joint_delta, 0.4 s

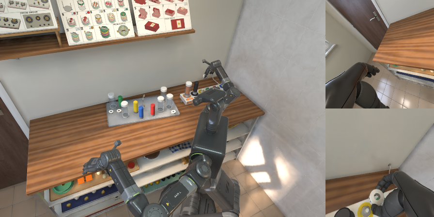R joints 108 118 -82 70 61 -71 45, 118 -867 1056, 28 -1 -96, -2 -100 0, 32, tips 15 21 124, 24 69 126, 7 68 125, -10 43 56, -22 42 51. L joints 118 66 -102 103 81 -70 38, 509 339 1110, 0 0 -100, -100 0 0, 96, tips 15 12 123, 21 -106 124, 4 -106 125, -13 -107 122, -28 -104 102. Torso joints 306. Base. Camera 68 768 2064, 19 -71 -68, -95 -30 4

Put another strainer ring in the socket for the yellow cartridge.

R511512453504505535511485t501514497i499492498m500495498r500500500l501499501 L500500500501500500501500
